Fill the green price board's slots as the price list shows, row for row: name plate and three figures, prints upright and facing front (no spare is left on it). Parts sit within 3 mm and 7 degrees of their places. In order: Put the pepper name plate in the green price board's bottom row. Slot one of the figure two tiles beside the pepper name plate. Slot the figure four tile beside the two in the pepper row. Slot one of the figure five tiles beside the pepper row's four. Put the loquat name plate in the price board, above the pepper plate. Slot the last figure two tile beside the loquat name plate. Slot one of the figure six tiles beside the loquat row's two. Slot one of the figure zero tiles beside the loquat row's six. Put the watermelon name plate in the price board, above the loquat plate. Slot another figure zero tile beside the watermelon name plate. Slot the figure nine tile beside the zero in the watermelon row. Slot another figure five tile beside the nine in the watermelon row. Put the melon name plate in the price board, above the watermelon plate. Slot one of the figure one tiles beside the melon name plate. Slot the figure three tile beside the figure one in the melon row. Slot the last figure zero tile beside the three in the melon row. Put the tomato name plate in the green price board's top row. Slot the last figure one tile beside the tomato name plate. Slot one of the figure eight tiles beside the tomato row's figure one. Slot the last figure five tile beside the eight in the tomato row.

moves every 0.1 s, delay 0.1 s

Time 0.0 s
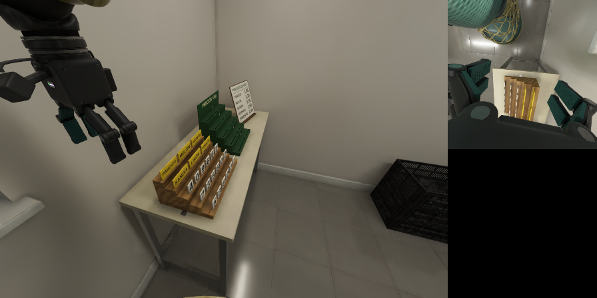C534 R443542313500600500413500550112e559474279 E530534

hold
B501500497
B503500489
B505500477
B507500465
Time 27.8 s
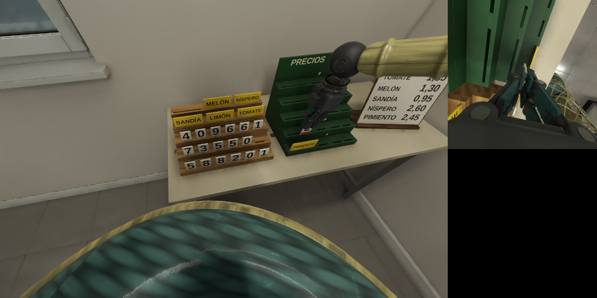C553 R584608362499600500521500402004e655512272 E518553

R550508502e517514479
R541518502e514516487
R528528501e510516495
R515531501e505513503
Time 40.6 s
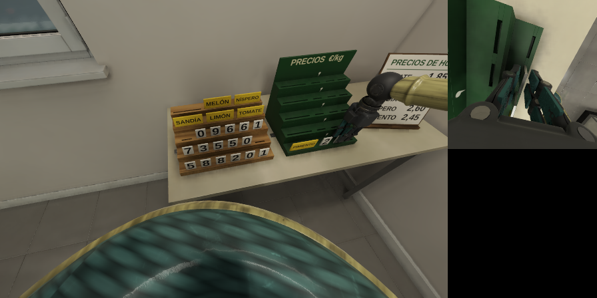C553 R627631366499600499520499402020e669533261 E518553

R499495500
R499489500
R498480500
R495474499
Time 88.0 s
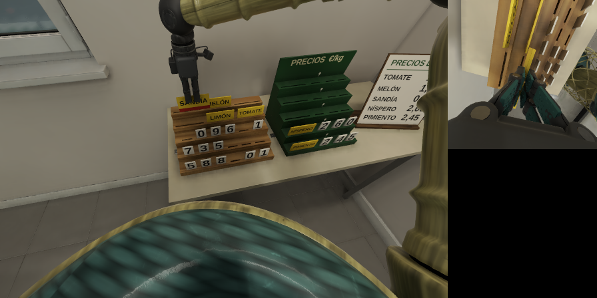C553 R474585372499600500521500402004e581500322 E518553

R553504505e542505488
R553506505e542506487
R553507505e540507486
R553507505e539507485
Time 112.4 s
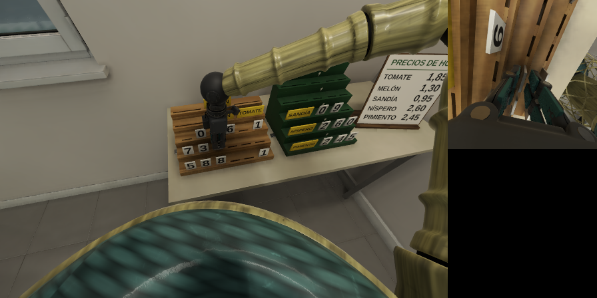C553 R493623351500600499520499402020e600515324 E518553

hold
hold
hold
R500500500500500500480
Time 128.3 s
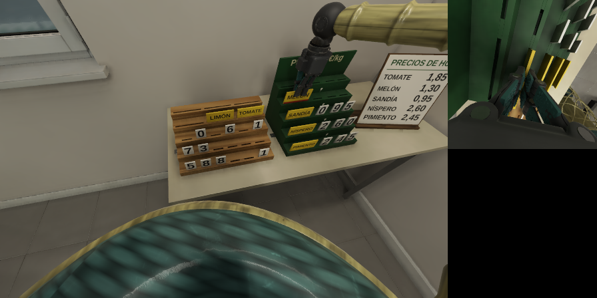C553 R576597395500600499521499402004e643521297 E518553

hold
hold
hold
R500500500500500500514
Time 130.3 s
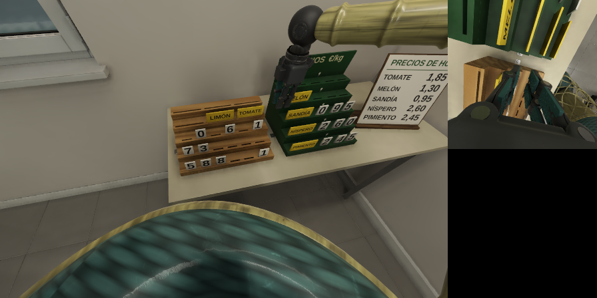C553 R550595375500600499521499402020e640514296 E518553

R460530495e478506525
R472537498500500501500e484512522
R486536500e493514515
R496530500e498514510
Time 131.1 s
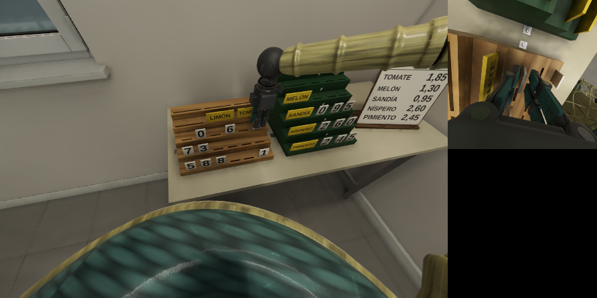C553 R535616373500600499520499402020e630520309 E518553

hold
hold
R500500500500500500480
hold
hold
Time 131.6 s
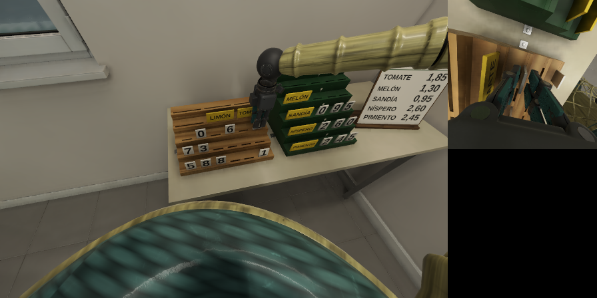C553 R534617373499600499521499402015e630521309 E518553

hold
R500497500
R500493500
R500485500
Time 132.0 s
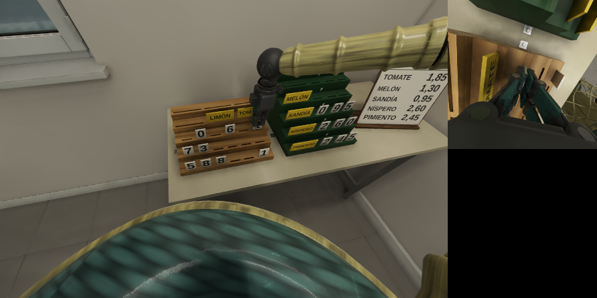C553 R535616373499600499521499402004e630520309 E518553

R500476500e502491493
R506467500e506489488
R516461501e510486482
R527461503e516488478
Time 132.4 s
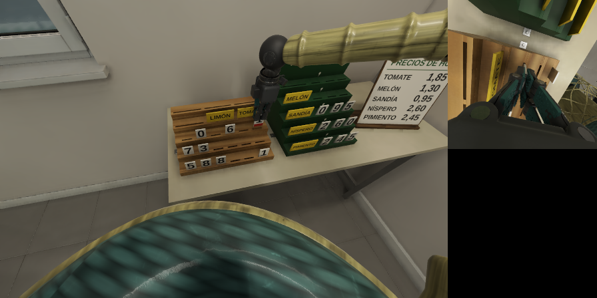C553 R536607373500600499520499402004e631516306 E518553

R537468504e521494476
R545475507e524499475
R548481509e523502476
R548483512e520503479
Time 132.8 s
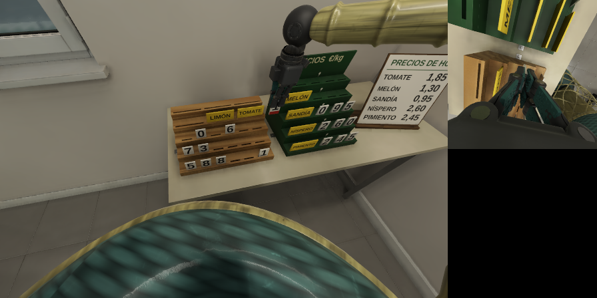C553 R551592375499600499521500402004e639513296 E518553

R547484515e516503483
R546484518e513503487
R546484521e510504490
R545485524e506503494
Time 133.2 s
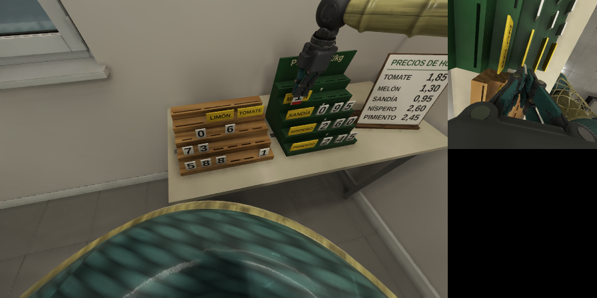C553 R574584382499600499521499402004e648516287 E518553

R543486527e503503498
R541490529e500505504
R538497529e499508507
R531509525
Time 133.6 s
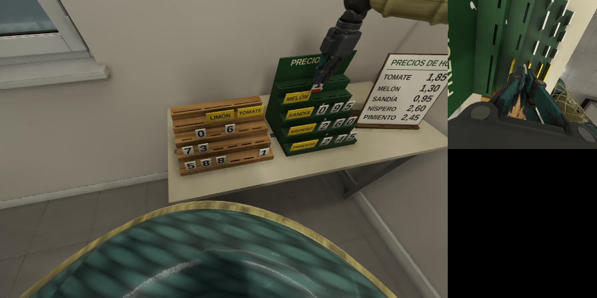C553 R590579392499600499521499402004e649517287 E518553

R521522518
R512528511
R505527505e503513505
R501521502
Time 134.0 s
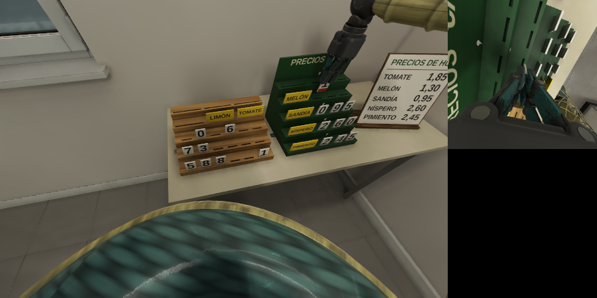C553 R601587400499600499521499402004e649522290 E518553

R499513501
R499507500
hold
hold
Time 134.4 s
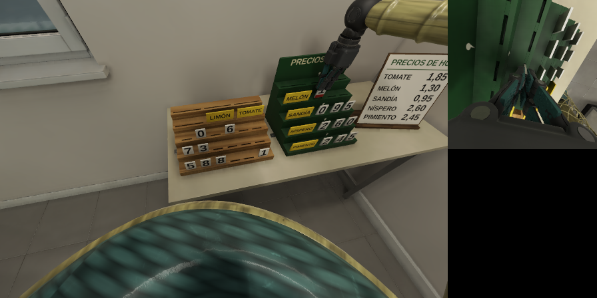C553 R601593401499600499521499402004e650525291 E518553

hold
R499500500
R499501500
R499504500500500499500
R500507500
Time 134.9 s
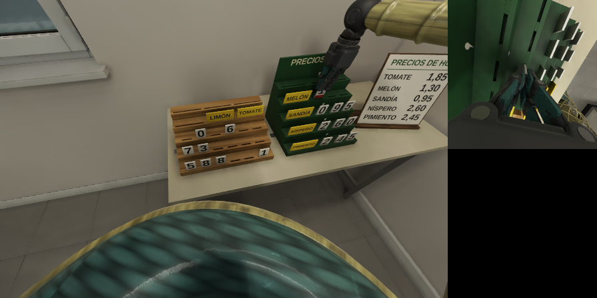C553 R601594401500600499521499402004e650525291 E518553

R500510500
R500512499
R499508499
hold
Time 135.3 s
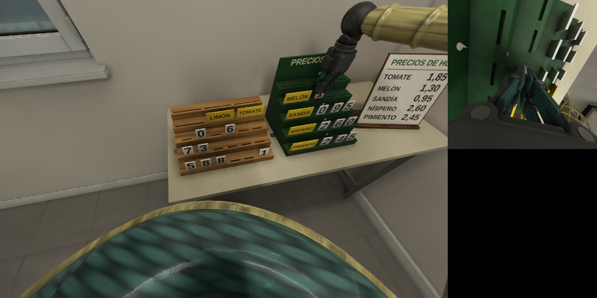C553 R601598401500600499521499402004e650526292 E518553

R499500500
hold
R500500500500500500514
hold
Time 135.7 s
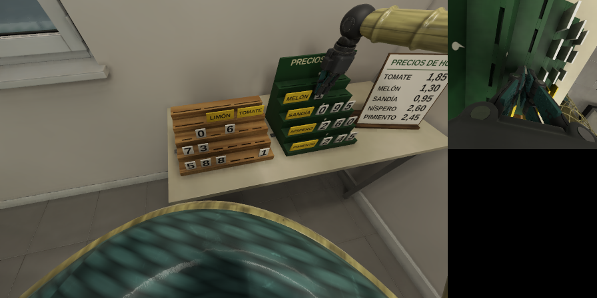C553 R601598401500600499521499402004e650526292 E518553

hold
hold
R499499500
R499495500
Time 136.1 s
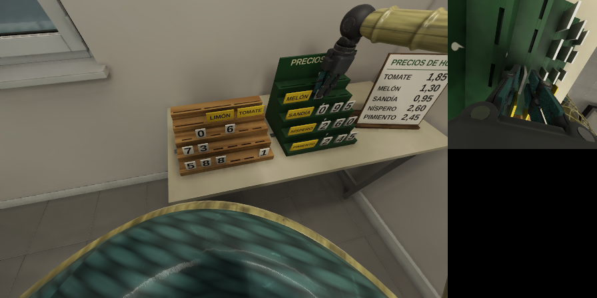C553 R601598401500600499521499402020e650526292 E518553

R499489500e500499500
R498480499
R495475496
R483478488
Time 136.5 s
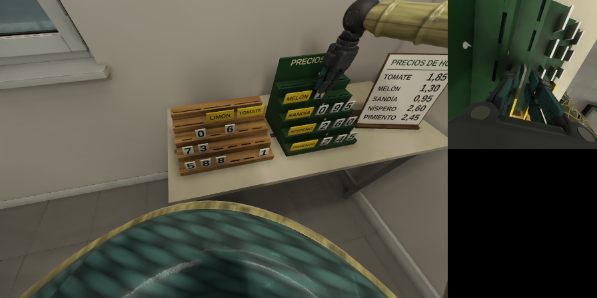C553 R601593400500600499520499402020e650525291 E518553

R471488479e500491494
R461497474e500493495
R456504471e498493497
R452507471e496493500
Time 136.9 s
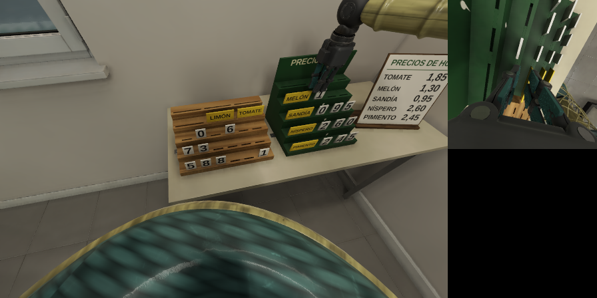C553 R588588391500600500521500402020e649520288 E518553

R451508472e494494504
R451508473
R450509474
R449509475e486493512
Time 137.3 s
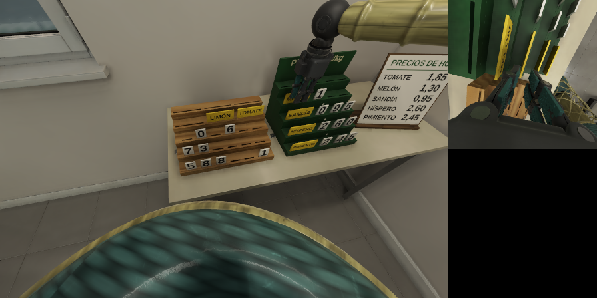C553 R567592379501600500520500402020e646517290 E518553

R449509476e485495514
R449509477e482494516
R449508478
R449509478500500501500
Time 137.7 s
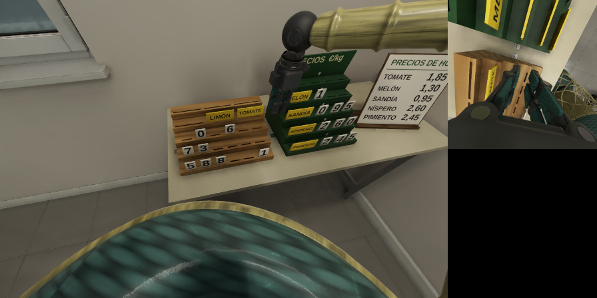C553 R545596369501600500520499402020e639513296 E518553

R448509479e474493520
R449509479e472495522
R449509480e469494522
R448508481e465494522
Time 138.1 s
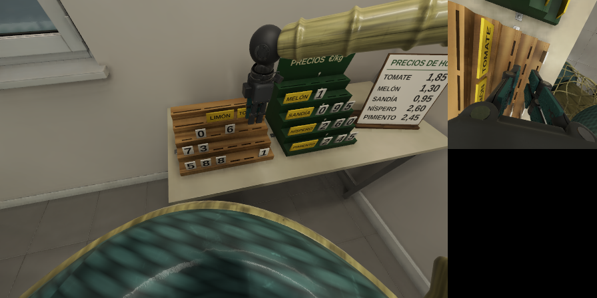C553 R523600360501600500520500402020e627510304 E518553

R447508482e461495523
R447509484e460495523
R447510485e459496522
R447513486e456500522
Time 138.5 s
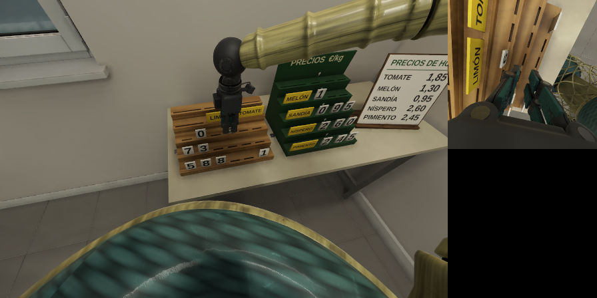C553 R501604352501600500520500402020e611507314 E518553

R449516488500500501500e456503522
R458524492e461508521
R470531496e470512518
R484533498e481515515
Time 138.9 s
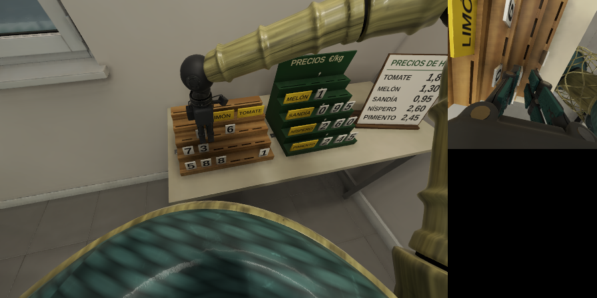C553 R481612348500600499520499402020e592507324 E518553

R495528500
R500520500
R500513500
hold
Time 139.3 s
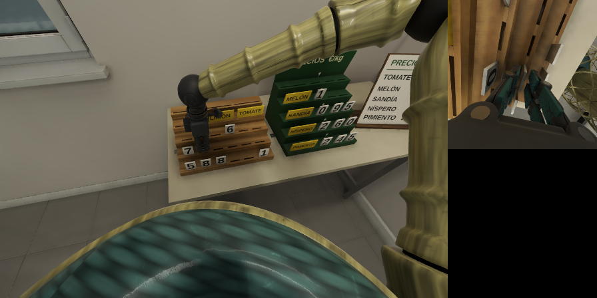C553 R478624348500600499520499402020e585513329 E518553

R500501500
hold
hold
R500500500500500500480
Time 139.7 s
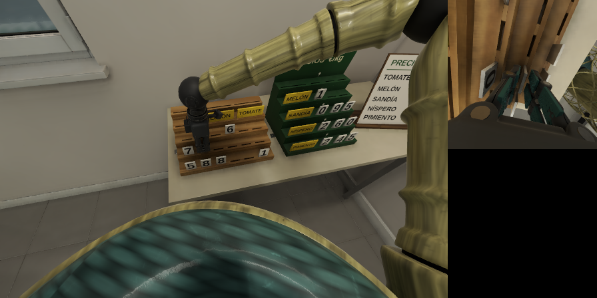C553 R479624348500600500520500402020e585513329 E518553

hold
hold
hold
R500499500
R500495500
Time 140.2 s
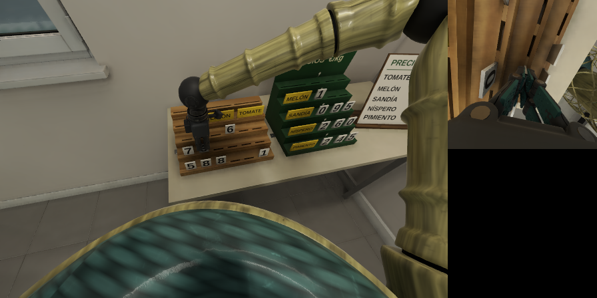C553 R479624347500600500520500402004e585513329 E518553

R500489500
R501480501e507495495
R505472502
R517469507
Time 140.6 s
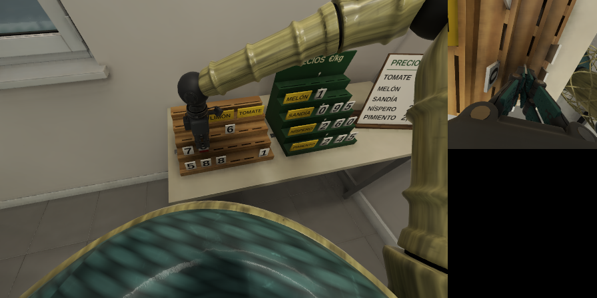C553 R479619348500600500521500402004e587511327 E518553

R530469512
R541474516e540497482
R546481518e543502482
R548486520e541503482
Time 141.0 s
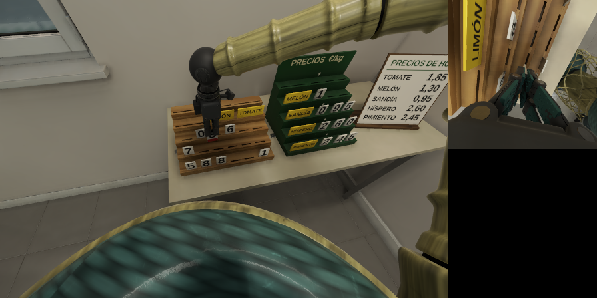C553 R490606352499600500521500402004e599507320 E518553

R548487520e537503481
R548488520e535503480
R549489520e534504480
R549488520e532504480
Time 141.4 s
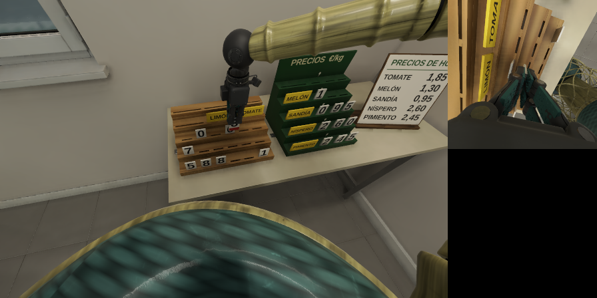C553 R511600361499600500521500402004e617508312 E518553

R549488520e530505480
R549488520e528505480
R548488520e525505481
R548488520e523505482
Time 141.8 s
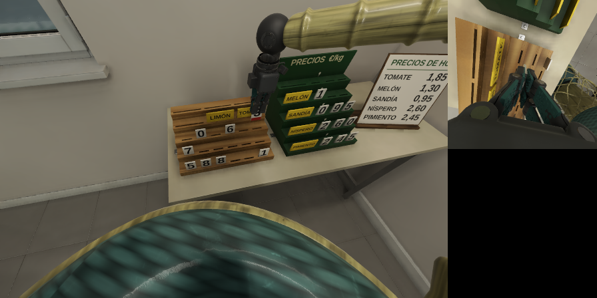C553 R533595370499600500521500402004e630511303 E518553

R548488520e521506483
R548488519e519505484
R549488520e518506485
R549487520e515506487
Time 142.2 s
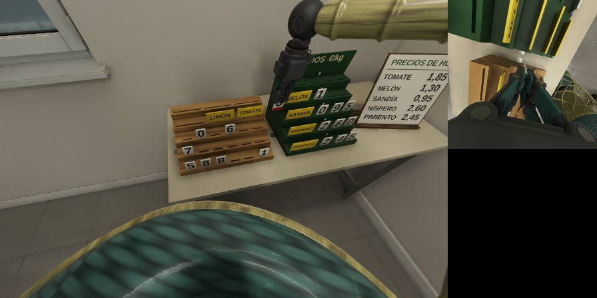C553 R556590379499600499521500402004e642515294 E518553

R548488520e513505488
R548488520e511505490
R548488520500500499500e510505492
R549488520e508505493
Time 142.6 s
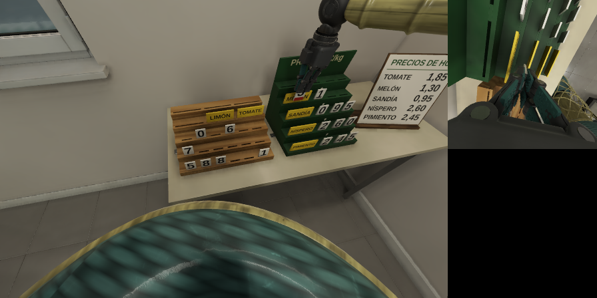C553 R575585387499600499521500402004e646516290 E518553

R548488520e506504495
R548489520e505505497
R548491520e504505499
R547497520e503507501
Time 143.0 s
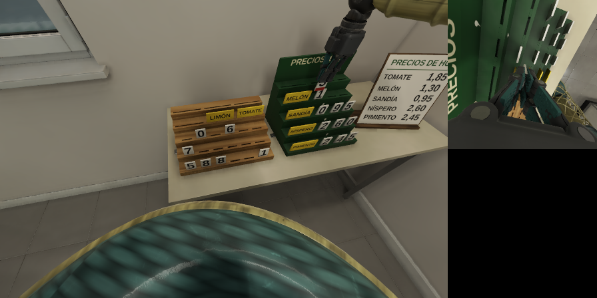C553 R596580395499600499520499402004e649519287 E518553

R544503519e503509503
R534516514e504512503
R522526510e504514504
R511528505
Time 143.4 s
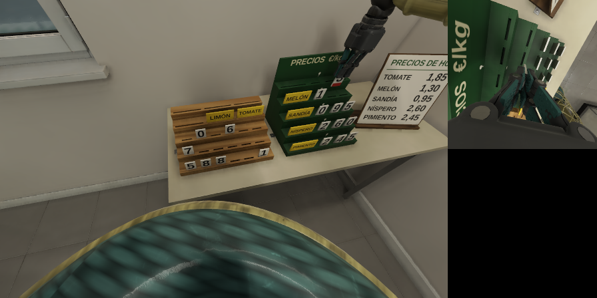C553 R615582403499600499520499402004e651523288 E518553

R504524502
R500517501
R499510500
hold
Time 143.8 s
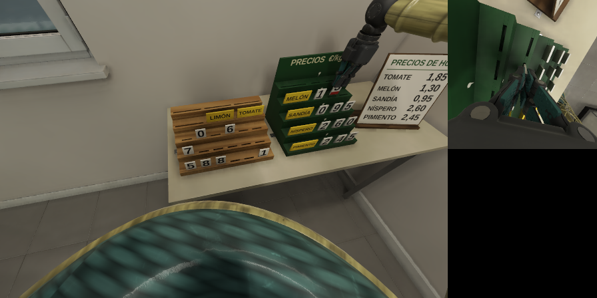C553 R618592404500600499521499402004e652527289 E518553

hold
hold
R499500500
R499501500
R499504500
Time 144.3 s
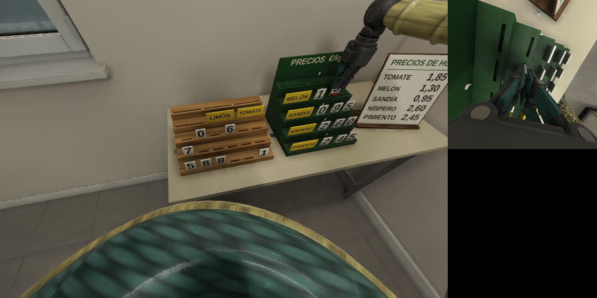C553 R618593404500600500521500402004e652528289 E518553

R499507500
R499511500
R500512500e502507501
R500508499e502506501
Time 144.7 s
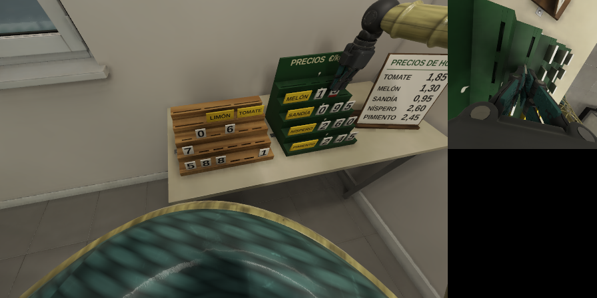C553 R618596404500600499521500402004e653529289 E518553

Re501502500
hold
hold
R499500500500500500514
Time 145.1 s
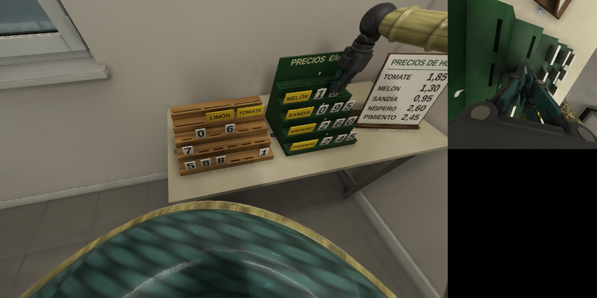C553 R618598404500600500521500402004e653530289 E518553

hold
hold
hold
R500498500
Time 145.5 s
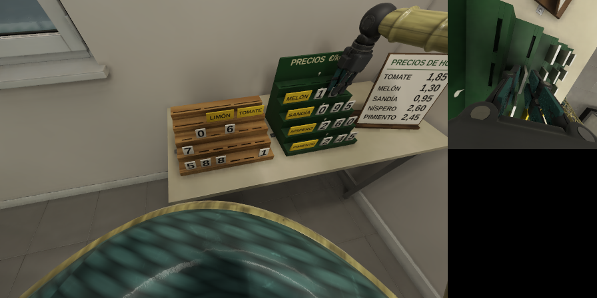C553 R618598404500600500521500402020e653530289 E518553

R500494500
R499488500
R498478500
R495471499e496489499
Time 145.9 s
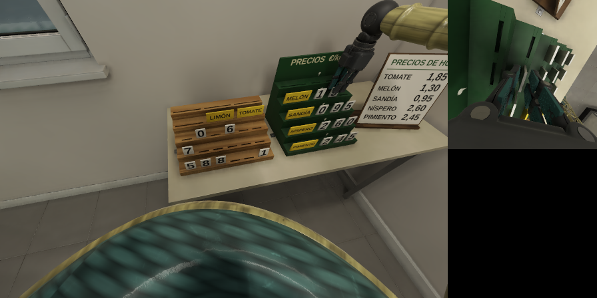C553 R618596404500600500521500402020e653529289 E518553

R482472495e496489499
R468478490e495488500
R456489486e494488501
R449498484e493490503
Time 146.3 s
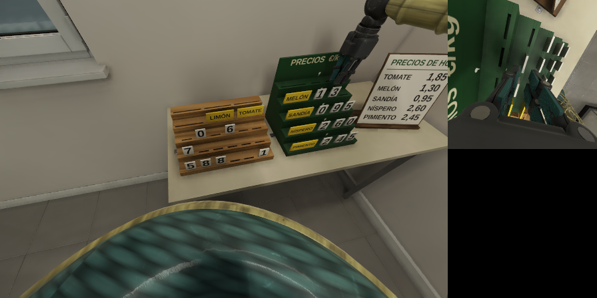C553 R611585402500600500520500402020e651524288 E518553

R446503484e491491506
R445505484e489492508
R445506483e488493510
R445506483e487493511
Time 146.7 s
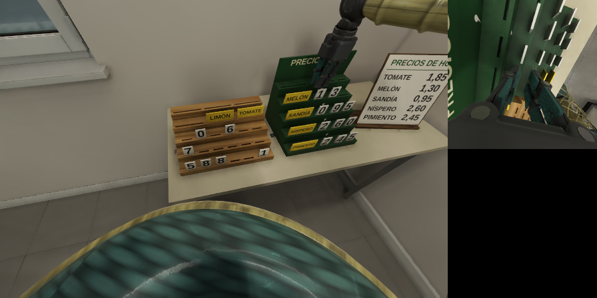C553 R589586395500600500521500402020e647519290 E518553

R445506483e486493512
R446507484e484493514
R446507483e482493515
R446506484e480493516
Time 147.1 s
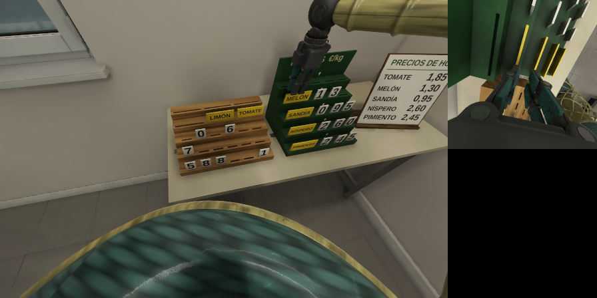C553 R565589388500600500520500402020e641516296 E518553

R446506483e478493517
R446506483e476493518
R446506483e474493518
R446506484e472493519
